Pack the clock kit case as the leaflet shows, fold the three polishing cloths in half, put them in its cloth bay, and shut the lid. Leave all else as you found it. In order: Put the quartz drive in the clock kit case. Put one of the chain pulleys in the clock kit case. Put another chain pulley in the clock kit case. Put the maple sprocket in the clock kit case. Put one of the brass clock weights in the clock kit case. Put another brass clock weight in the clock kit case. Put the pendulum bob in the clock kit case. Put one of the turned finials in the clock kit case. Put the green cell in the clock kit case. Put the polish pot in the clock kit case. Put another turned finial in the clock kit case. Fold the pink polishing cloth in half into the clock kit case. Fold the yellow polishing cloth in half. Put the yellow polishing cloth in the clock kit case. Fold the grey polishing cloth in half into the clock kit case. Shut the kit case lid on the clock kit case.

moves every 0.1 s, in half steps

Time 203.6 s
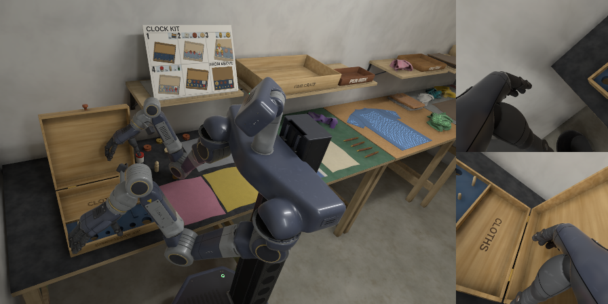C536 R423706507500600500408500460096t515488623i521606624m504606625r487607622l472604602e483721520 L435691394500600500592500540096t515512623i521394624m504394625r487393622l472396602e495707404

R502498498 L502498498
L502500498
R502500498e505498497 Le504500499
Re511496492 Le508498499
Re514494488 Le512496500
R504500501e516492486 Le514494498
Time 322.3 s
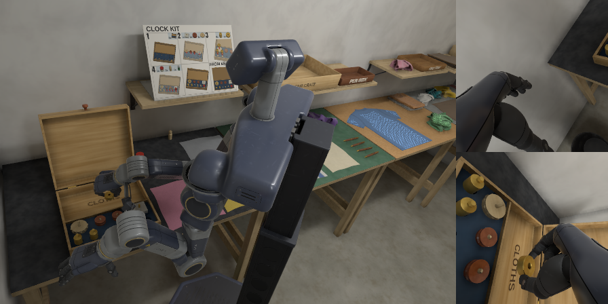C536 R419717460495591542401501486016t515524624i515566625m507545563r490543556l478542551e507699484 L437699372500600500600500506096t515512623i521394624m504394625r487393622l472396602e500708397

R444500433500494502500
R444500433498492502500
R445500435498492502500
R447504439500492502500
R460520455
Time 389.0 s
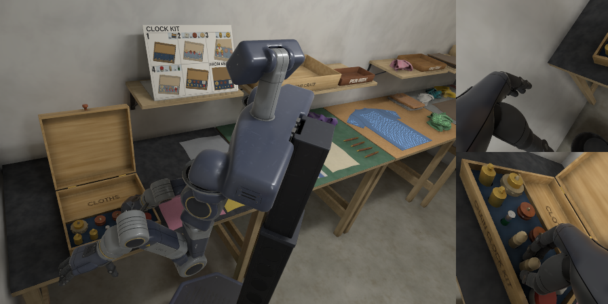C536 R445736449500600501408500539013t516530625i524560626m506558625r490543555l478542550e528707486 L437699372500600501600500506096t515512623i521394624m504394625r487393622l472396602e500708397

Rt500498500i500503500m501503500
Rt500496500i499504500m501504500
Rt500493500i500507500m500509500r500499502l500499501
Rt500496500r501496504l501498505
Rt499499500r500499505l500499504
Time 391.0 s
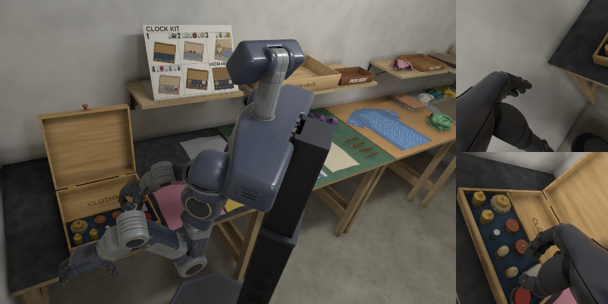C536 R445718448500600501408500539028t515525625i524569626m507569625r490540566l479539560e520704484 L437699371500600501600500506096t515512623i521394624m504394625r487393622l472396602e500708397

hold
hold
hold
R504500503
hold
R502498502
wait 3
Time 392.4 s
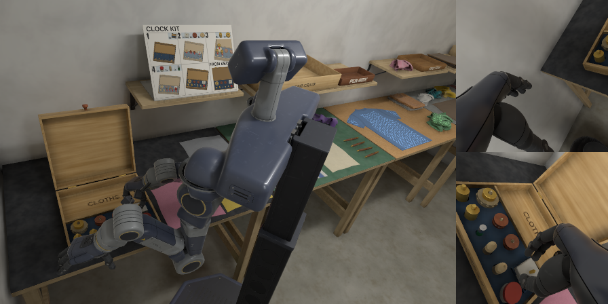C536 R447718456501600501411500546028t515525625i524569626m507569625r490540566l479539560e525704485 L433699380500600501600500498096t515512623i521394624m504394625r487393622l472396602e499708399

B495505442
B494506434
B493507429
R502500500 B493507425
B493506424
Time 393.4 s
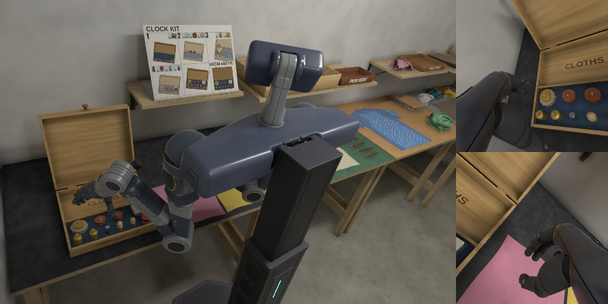C536 R473718491501600501445500584028t515525625i524569626m507569625r490540566l479539560e555704478 L424699431500600500586500449096t515512623i521394624m504394625r487393622l472396602e490708416

B496503465
B497502477
hold
hold
hold
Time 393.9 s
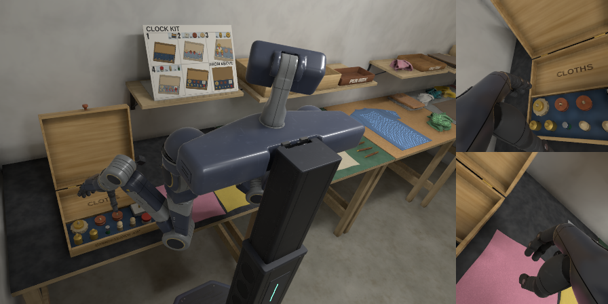C536 R477718494501600501450500587028t515525625i524569626m507569625r490540566l479539560e559704476 L425699437500600501583500445096t515512623i521394624m504394625r487393622l472396602e490708419

hold
hold
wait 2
Li501500500r500507501l500501500
Li502500500m501500500r500533498l502518507
Lm502500500r502562474l505549500
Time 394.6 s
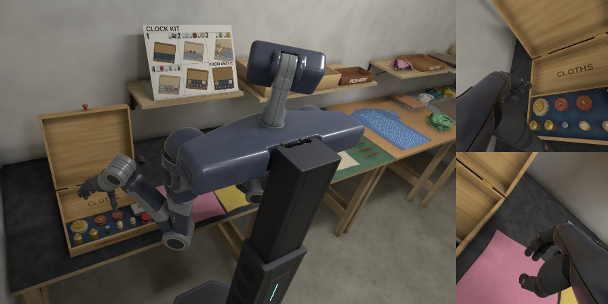C536 R477718494501600501450500587028t515525625i524569626m507569625r490540566l479539560e559704476 L425699437500600501583500445096t515512623i522395624m504394625r487414622l473406607e490708419

Li502500500r502556453l507563475
Lr503532451l505546453
Lr502508471l503518460
Ll500501479
Lr500500498l501500496
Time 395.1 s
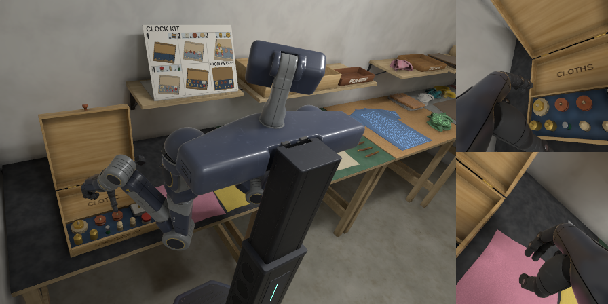C536 R477718494501600501450500587028t515525625i524569626m507569625r490540566l479539560e559704476 L425699437500600501583500445096t515512623i524395624m506394625r490461570l478462562e490708419

R506500501t500493500i500506500m500506500 L508500503500502500500t500493501i500510501m500508500r500499496l501499497
R514500502500498500500t500488500i500512500m500512500 L517502511500506500500t500488501i500515501m500512500
R523498506500496500500 L527506520500510500500t500488501i500514500m500512500l500499498
R533500509500496502500m500506500 L538510530500514500500t500487500i500511500m500512500
R541500512500494502500 L547512538500516500500t500487500i500511500m500512500
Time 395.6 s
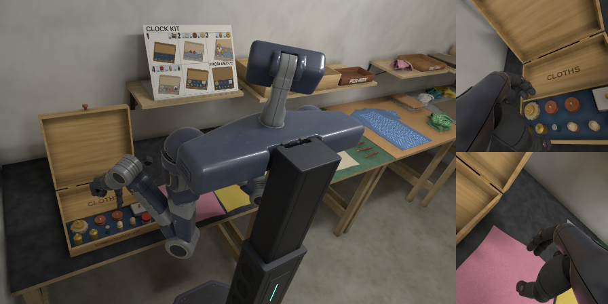C536 R482718495501600501448500585051t515514625i524580626m507580625r490540566l479539560e563706475 L431700442500600500578500438071t515497624i524413625m506409625r490460566l479461560e494708412

R545500513500494500500 L552514542500518500500t500488500i500506500m500512500
R545502513500494500500 L552516542500520500500t500494500i500505500m500505500
R545502511500494500500 L550514542502520500500t500501500i500501500
R545502511500494500500 L550514542502520500500t500493500i500505500m500503500r500500499l500500499
R545502513500494500500 L552516542500520500500t500499500i500501500m500503500r499500500l500500499
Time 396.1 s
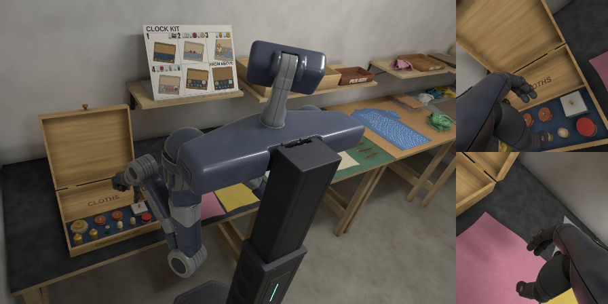C536 R494719499500600501443500582052t515513625i524580626m507580625r490540566l479539560e575708470 L444705454500600500565500424052t515487624i524421625m506418625r490460566l479461559e500707396

R545502513500492500500 L552516542500520500500t500492500i500504500m500504500r500500499
R543502513500492502500 L550516542500520500500t500501500i500499500m501500500r500500501l500500501
R542506515500494500500 L548518542500520500500r500500501
R542508515500494500500 L546522542502518500500m500499500r500500501
R540512514500492502500 L544528541502518500500
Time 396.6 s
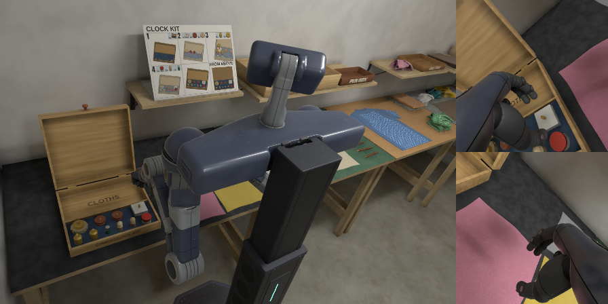C536 R506720503500600500437500578052t515513625i524580626m507580625r490540566l479539560e586708463 L457710466500600500550500414051t515486624i524420625m506420625r490460567l478461560e498705388

R541516512500492502500 L542532541502520500500r500500499
R539520512502494500500 L540536541502518500500
R534524513502492500500 L538538540502518500500
R528530512502492500500 L533542535502518500500
R523536510 L529548533502518500500
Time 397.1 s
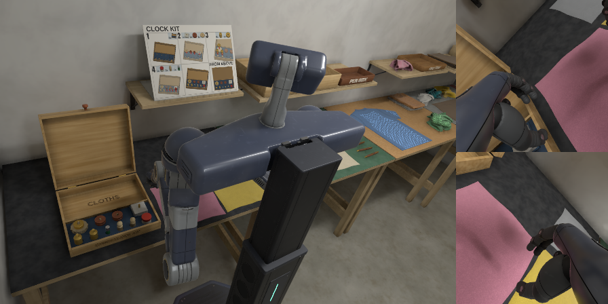C536 R514727507499600501432499573052t515513625i524580626m507580625r490540566l479539560e596706453 L467721477500600501534501406051t515486624i524420625m506420625r490460566l478461560e495704385

R516540504500498500500 L524554526502514500500
R508542501 L516560515
R504540501 L509560507
R502534500 L504552503502500500500
R502528498 L502540500
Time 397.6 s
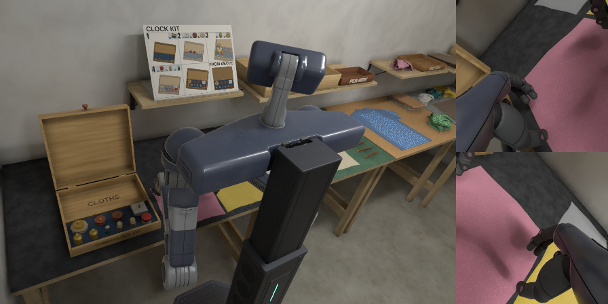C536 R516738507499600501431499573052t515513625i524580626m507580625r490540566l479539560e600704449 L470737480500600501530501405051t515486624i524420625m506420625r490460566l478461560e494703381

R502520498 L500530498
R500512498 L500520498
R500506498
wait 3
L500500498
hold
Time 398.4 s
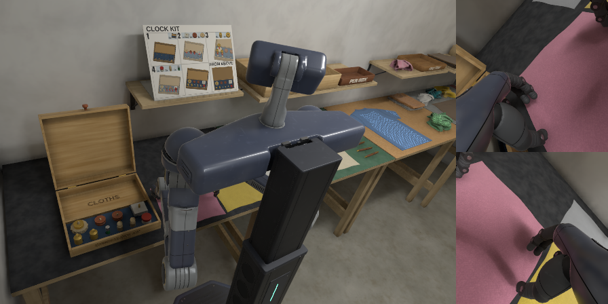C536 R516740507499600501431499573052t515513625i524580626m507580625r490540566l479539560e600704448 L470740480499600502530502405051t515486624i524420625m506420625r490460566l478461560e495702380

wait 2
R500500498 L502500500
R500502498502500502500 L502502500
R500506498 L500506500
R502510498 L500508500502500500500
R502510498 L500510498
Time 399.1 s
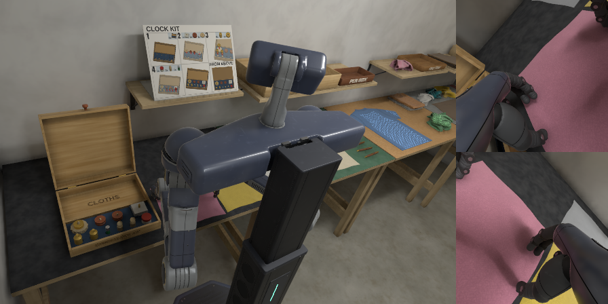C536 R516742507498600502431498573052t515513625i524580626m507580625r490540566l479539560e601704448 L470741481499600502530502405051t515486624i524420625m506420625r490460566l478461560e495702379

R502510498 L500510498
R502508498 L500508500e493498495
R500506498502500500500 L500506500e493498495
R500506498 L502506498e499500496
hold
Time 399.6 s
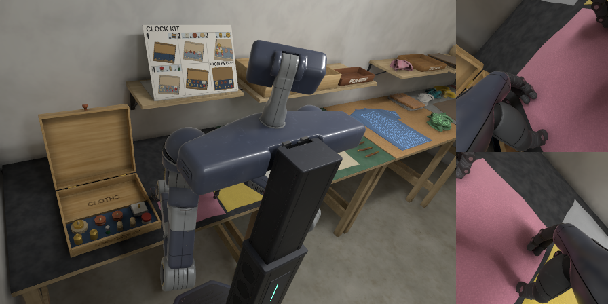C536 R516743507498600502431497573052t514513625i524580626m507580625r490540566l479539560e601703447 L470743481499600503530503405052t515487624i524420625m506420625r490460566l478461560e494701379

R502508498 L500506500502500500500
Rt501500500
hold
Lt501499500
Rt501505500i500495500m500495500 Lt501495500i500504500m500504500
R502504498 L500504498i500505500m500505500
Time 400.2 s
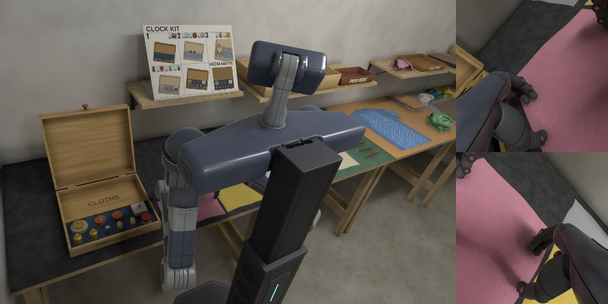C536 R516743507498600502431497573051t514514624i524580626m507579625r490540566l479539560e601703447 L470743481499600503530503405052t514487624i524421625m506420625r490460566l478461560e494702379

R502502500i500495500m500495500 L500502498i500505500m500505500
R500502500t500505500i500494500m500495500 Lt500495500i500505500m500505500
Ri500494500m500495500 Li500505500m500505500
Ri500494500m500495500 Lt500495500i500505500m500505500
Rt501506500i500494500m500495500 Lt501500500i500505500m500505500
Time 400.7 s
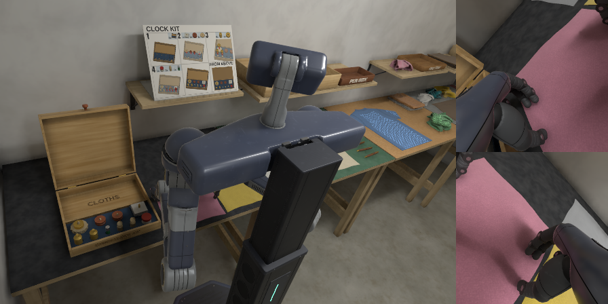C536 R516743506498600502431497573040t514516625i524570626m507571625r490540566l479539560e602703447 L470743480499600503530503405042t514486624i524429625m506429625r490460566l478461560e494702378

Ri500494500m500495500 Li500505500m500505500
Rt501506500i500494500m500495500 Li500505500m500505500
Rt501501500i500494500m500495500 Lt500499500i500505500m500505500
Ri500494500m500494500 Li500505500m500505500
Ri500494500m500494500 Li500505500m500505500
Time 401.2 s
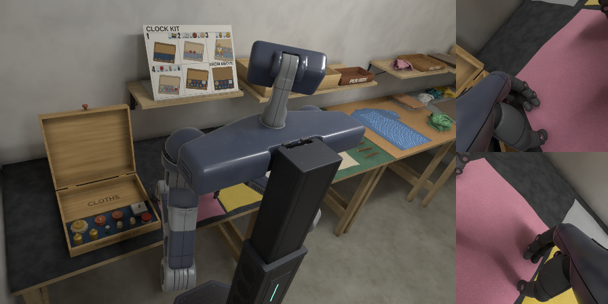C536 R516743507498600502431497573032t514515625i524561626m507563626r490540566l479539560e602703447 L470743481499600503530503405035t515486624i524437625m506436625r490460566l478461560e494701378

Ri500493500m500494500 Li500505500m500505500
Ri500493500m500494500 Li500505500m500505500
Ri500493500m500494500 Li500506500m500505500
Ri500493499m500494500 Li500506500m500505500
Ri500493498m500494499 Li500506500m500505500
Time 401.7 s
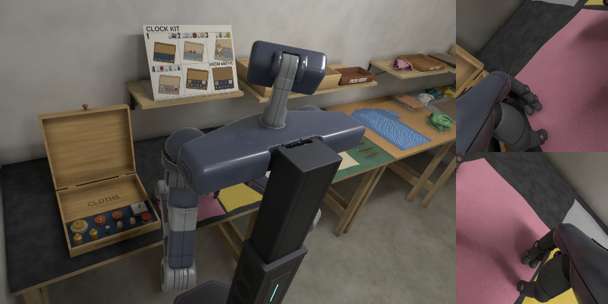C536 R516743507498600502431497573023t514515625i524552626m507554626r490540566l479539560e602703447 L470743481499600503530503405027t515486624i524445626m506444626r490460566l478461560e494701378

Rm500494499 Li500506500m500505500
Rt501507500i499499500m500498500 Li500506499m500505500
Rt501512499i499499500m499498499l500500499 Li500506499m500506500
Rt501517498i498496499m499497498r500500497l501500497 Lt500494500i500503499m500503499
Rt501510499i500499500m500499500r499500500l501500500 Lt501489499i499502499m500502498l501500499
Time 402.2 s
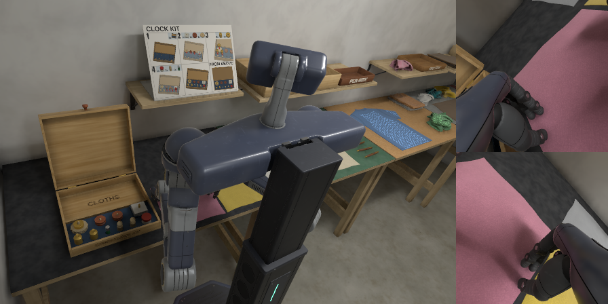C536 R516743507498600502431497573010t515522625i523546624m506548624r490540565l479539559e602703447 L470743481499600503530503405019t515486624i524454624m506451626r490460566l478461560e494701378

Rt501510498i500498499m500497499r500500499l501500500 Lt501483499i498503499m500504498r500500497l501500497
Rt500507500i501502501m501499501r500500502l500500502 Lt501482498i499503499m500504498
Rm500499501 Lt501487498m500505499r500500497l501500497
Rt500506501 Lt500497500i501497501m500498501r500500502l500500502
Rt500507499m500498500 Lt499500501i501496501m500498502
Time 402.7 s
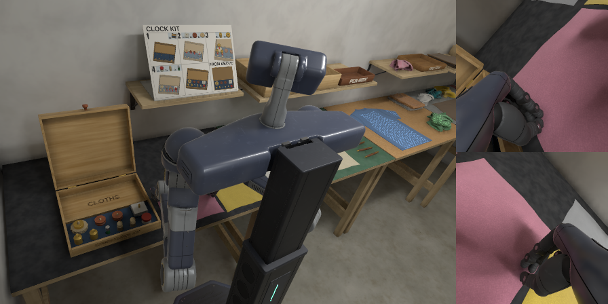C536 R516743507498600502431497573003t515529625i523546624m506546625r490540566l479539560e602703447 L470743481499600503530503405000t516470623i522457623m506456623r490460563l479461557e494701378

Rt500512497i499497499m500496498r500500498l500500498 Lt499496502
R500500500t501514496i499496498m499495497r500500497l501500497 L500500500t500496501
Lt500494500
Rr500500497l501501497 Lt500491499
Rm500498499r500500497
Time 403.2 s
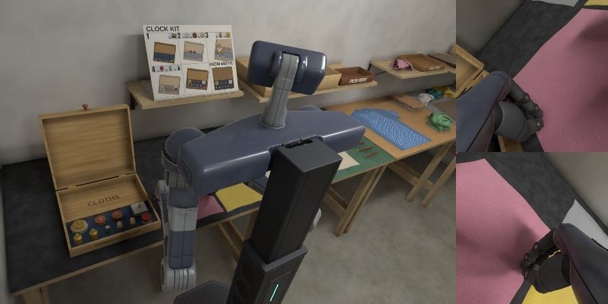C536 R516743507498600502431497573000t515537623i524545624m505544624r490540563l479539557e602703447 L470743481499600503530503405000t515468625i522457623m506454625r490460566l479461560e494701378

Rl500500498 Lt500493498i501498501m500501499
Rr500500497l500500498 Lt501489497i501500500m500503498r500500499l500500499
Rl500500498 Lt501486496i500502499m500505498r500500497l501500497
Ri498497499r500501497l500501498
Rl500501498 Li498503499r500500497
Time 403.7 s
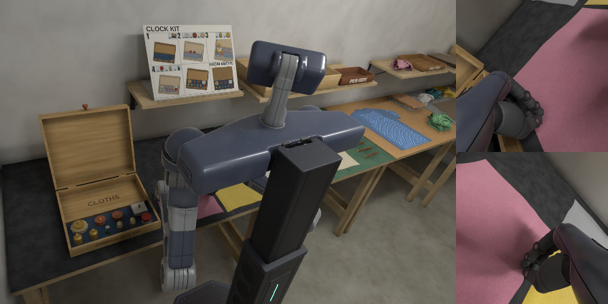C536 R516743507498600502431497573000t515537623i524546624m506544624r490540559l479540553e602703447 L470743481499600503530503405000t515463625i524455624m507455625r490460563l479461557e494701378

Lm499503498r500500497l501500497
Rr499501498
Rl500501499 Lr500500497
Lr500500497l500500498
Rr500502499 Ll500500498
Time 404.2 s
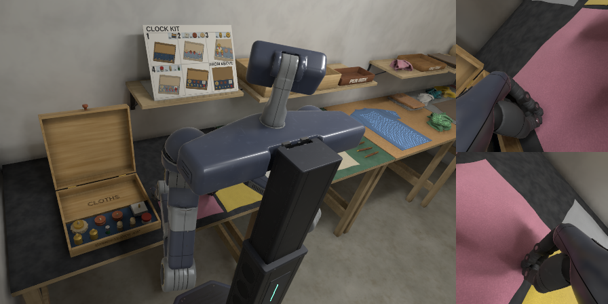C536 R516743507498600502431497573000t516537623i523545624m506544624r490542556l478542551e602703447 L470743481499600503530503405000t515463625i523454624m506455624r491460559l479461554e494701378

Lr500499498l500499498
hold
Lr499499499l500499499
Lr499499499l500499499
hold
Lr500499499l500499499
Lr500498499
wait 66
Rt500505499m500499499 L500502500t501490497i499503499m499502499
R500502500t500497500i502508502m501509501r500499502l500500501 L500504500t500499499i502492502m501491501r500501502l500501501
Rt499483502i504523504m501526503r500498506l501499503 Lt500515500i502476503m502475502r500502507l501501503
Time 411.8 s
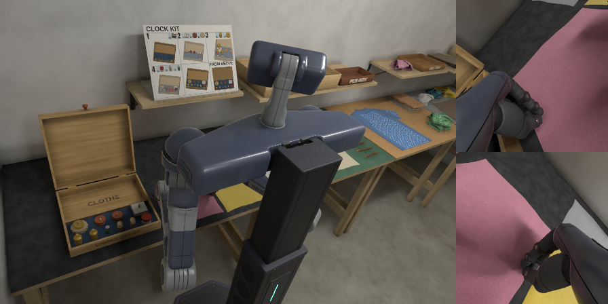C536 R516743507498600502431497573000t516537623i524549625m507548624r490542557l478542552e602703447 L470743481499600504530504405000t515463624i523452625m506452625r490458557l478459551e494701378

Rt499475501i503531502m502535503r500499506l501498507 Lt500524500i502467502m501469502r500502506l501502507
Rt499477501i500530500m499528500r500499505l500498504 Lt500527500i500473500m499477500
Rt500482500i498524497m498521498 Lt500524500i498479498m498480499r500500502
Rt500488500i497512498m498512498r500500502l500500502 Lt500520499i499490498m499490499r500500502l500500502
Rt500490499i499503499m500503499r500500502 Lt500516499i499496499m500495500r500500502l500500502
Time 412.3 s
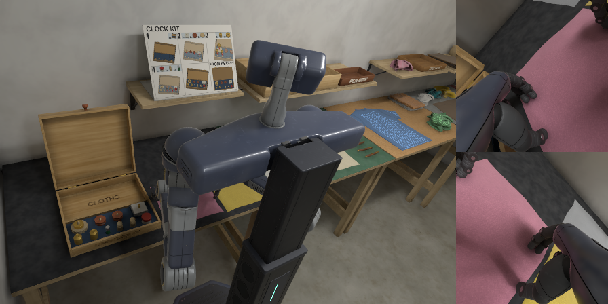C536 R516743507498600502431497573058t515511624i523585625m506585625r490541563l478539557e602703447 L470743481499600504530504405055t515488624i523418625m506417625r490459564l479461558e494702379

R503502496i500498501m501498501r500500502 Lt500514499r500500502
Rt501494499l500500501 Lr500500502
Rt501496500r500499501 Lt499507500i500501500
Rt501498500m500499500r500499501l501500501 Lt499504500
Rt500503501i500498500m500497499 Lt499503500
Rt501514500i499493499m500493498r500500498l501500498 Lt499502500
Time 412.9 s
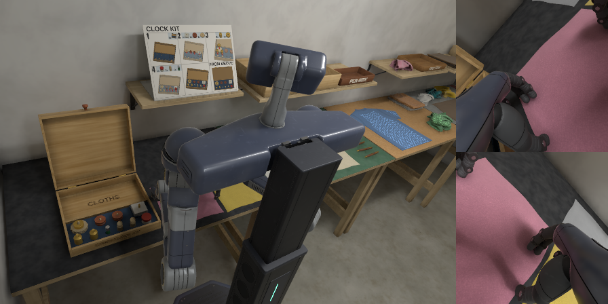C536 R516743507498600502431497573057t515509624i524581626m507581625r490540566l479539559e602703447 L470743481499600504530504405060t515494623i523418625m506418625r490460566l479461560e494702379

Rt501521499i499490499m499490498r500500497 Lt500501501
Rt500503501i500502500m500502501r500500501l500500501 Lt500500501
Rr500500502l500500502
Rt500492500m500507501 Lt499500500
Rt500492500 Lt499499500
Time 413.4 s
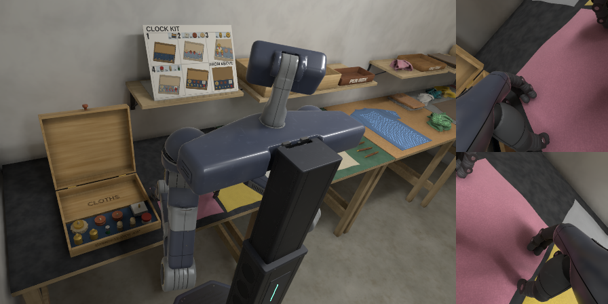C536 R516743507498600502431497573050t515517624i524581625m506581625r490540566l479539560e602703447 L470743481499600503530503405059t515492624i523418625m506418625r490460566l479461560e494702379

Rt500491500
Rt500492500 Lt499498500
Rt500492500 Lt499497500
Rt500493500
Lt499496500
hold
R502500500 L500502500t499495500
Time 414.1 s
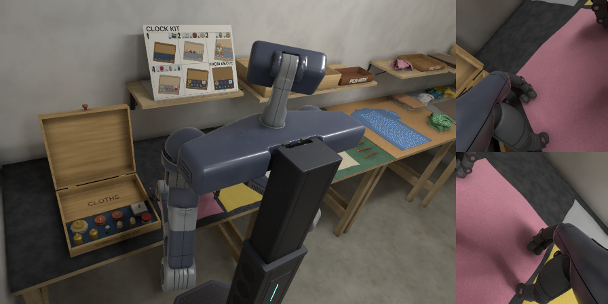C536 R516743507498600502431497573056t515511624i524581625m506582625r490540566l479540560e602703447 L470743481499600503530503405058t515491624i523418625m506418625r490460566l479461560e494702379

R500496502498500500500 L498498502498500500500
R497492506496500499500 L495496505t499495500
R493494507498500498500t500501500 L495496509498500500500
R493498505498500498500t500504500 L496498510498500500500t501501500
R496504501t500505500 L499504504
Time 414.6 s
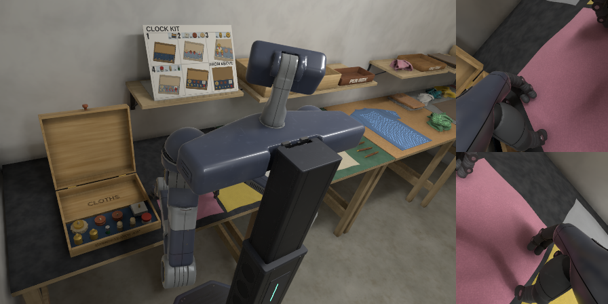C536 R515742508500600500431500573058t515508624i524581625m506582625r490540566l479540560e599705449 L469743482500600501530501405053t514486624i523418625m506418625r490460566l479461560e494703382

R500506502 L500506500
R502506500 L500506498
R502504498 L500506498
Lt500501500
hold
hold
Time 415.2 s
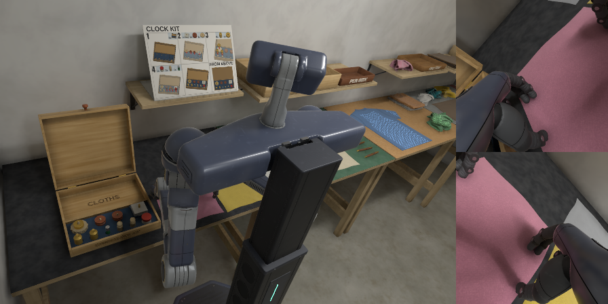C536 R515743508500600500431500573055t515512624i524582625m506582625r490540566l479540560e599705449 L469743483500600501530501405055t515488624i523418625m506419625r490460566l479461560e494703382

Rt500507500i500493500m500494500 Lt500493500i500507500m500507500
Rt500512500i500488500m500488500 Lt500488500i500512500m500512500
Ri500488500 Li500512500
Rt500511500i500495500m500489500 Lt500499500i500507500
Rt500498500i500495500m500495500 Lt501493499i501500500m500501499r500500499l500500499
